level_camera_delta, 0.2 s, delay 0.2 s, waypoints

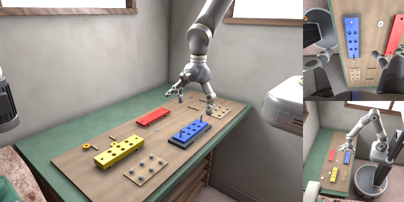R 174 352 775, -1 100 1, -67 -2 74, 119, tips 0 -75 176, 30 123 159, 0 68 178, -30 124 157. Base. Camera 516, 0 40 92, 100 0 0

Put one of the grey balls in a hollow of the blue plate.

R552480567499517499470t500512500i500502498m500480500r500500500 B500500500
